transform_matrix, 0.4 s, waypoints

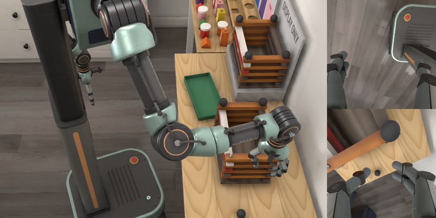R 424 -503 980, 0 0 -100, 72 -69 0, 42, tips 0 -30 145, 12 29 147, -12 29 146. L 0 300 677, 0 0 -100, 0 -100 0, 126, tips 0 75 145, 12 -74 147, -12 -74 147. Base. Camera -116 -985 2044, 23 59 -77, 93 -36 1
right matrix: 0.694 0.720 0.001 0.424 0.720 -0.694 0.001 -0.503 0.002 0.000 -1.000 0.980; gripper: 0.042; thumb: 0.000 -0.030 0.145; index: 0.012 0.029 0.147; middle: -0.012 0.029 0.146
left matrix: 1.000 0.000 -0.001 0.000 0.000 -1.000 0.002 0.300 -0.001 -0.002 -1.000 0.677; gripper: 0.126; thumb: 0.000 0.075 0.145; index: 0.012 -0.074 0.147; middle: -0.012 -0.074 0.147
base: 0.000 0.000 0.000

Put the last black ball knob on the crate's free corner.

right matrix: 0.047 0.999 -0.001 0.369 0.999 -0.047 0.000 -0.536 0.000 -0.001 -1.000 0.910; gripper: 0.041
left matrix: 1.000 0.000 -0.001 0.000 0.000 -1.000 0.001 0.300 -0.001 -0.001 -1.000 0.678
base: 0.000 0.000 -0.001
